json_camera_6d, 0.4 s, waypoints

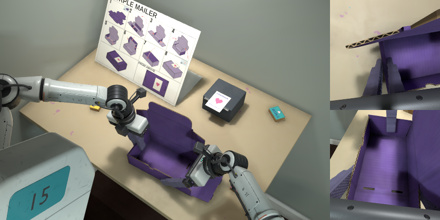R 36 188 1211, -59 16 79, 53 -66 53, 120. L -87 118 1251, 19 59 79, 84 32 -45, 12. Base. Camera 1087, -1 -62 -78
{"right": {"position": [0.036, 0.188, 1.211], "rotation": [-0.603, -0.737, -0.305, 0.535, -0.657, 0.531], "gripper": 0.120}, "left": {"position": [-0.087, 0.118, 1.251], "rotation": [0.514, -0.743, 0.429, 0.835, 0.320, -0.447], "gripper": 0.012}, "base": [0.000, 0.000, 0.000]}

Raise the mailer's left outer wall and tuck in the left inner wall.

{"right": {"position": [0.037, 0.189, 1.214], "rotation": [-0.611, -0.728, -0.312, 0.531, -0.669, 0.521], "gripper": 0.116}, "left": {"position": [-0.086, 0.129, 1.262], "rotation": [0.529, -0.727, 0.438, 0.823, 0.315, -0.472], "gripper": 0.008}, "base": [0.000, 0.000, 0.000]}
